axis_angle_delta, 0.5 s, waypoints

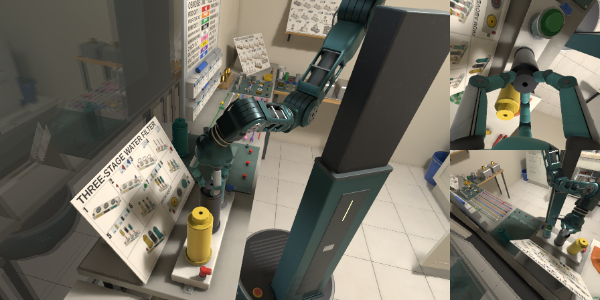R -113 487 198, 0 -1 -100, -56 -83 1, 34, tips 0 -26 151, 21 12 151, -22 13 151. Base. Camera -634 664 697, 77 -30 -56, -31 -95 9

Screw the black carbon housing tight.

position: 0.0 0.0 0.1; rotation: 0.00 -0.01 -1.00 58.0; gripper: 3.4; thumb: 0.0 -0.1 0.0; index: 0.1 0.0 0.0; middle: -0.1 0.0 0.0
base: 0.0 0.0 0.0
